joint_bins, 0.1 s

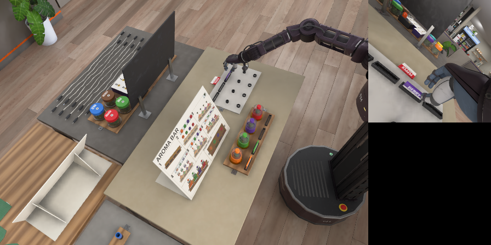R joints 90 43 -118 62 56 -38 71, 668 -356 63, 13 -6 -99, 91 -40 14, 18, tips 12 24 105, 20 54 105, 5 55 106, -8 34 55, -18 32 50. Torso joints 669. Base. Camera 733 744 1201, 12 -54 -83, -99 -9 -8

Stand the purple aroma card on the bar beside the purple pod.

125 127 129 124 131 131 125 63 128 127 128 128 130 128 128 130 128 128 128 128 128 128 128 128 128 128 128
